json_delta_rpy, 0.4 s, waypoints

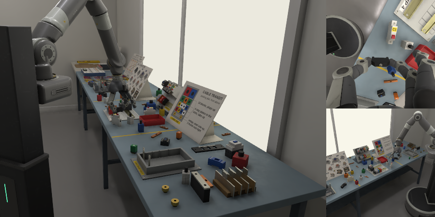R 534 -89 136, 6 -2 -100, 96 -29 6, 43, tips 0 -35 175, 30 95 176, 0 31 177, -30 97 176. Base. Camera -795 -907 608, 89 36 -29, 38 -92 3

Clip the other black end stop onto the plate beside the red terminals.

{"arm": {"position": {"x": 127.1, "y": 103.4, "z": 0.2}, "rotation": {"roll": -0.1, "pitch": -0.2, "yaw": -19.2}, "grip": 0.18, "thumb": {"thumb_x": 0.0, "thumb_y": 30.5, "thumb_z": -11.0}, "index": {"index_x": 0.0, "index_y": -0.1, "index_z": 0.1}, "middle": {"middle_x": 0.0, "middle_y": -43.5, "middle_z": -19.5}, "ring": {"ring_x": 0.0, "ring_y": 0.4, "ring_z": -0.1}}}
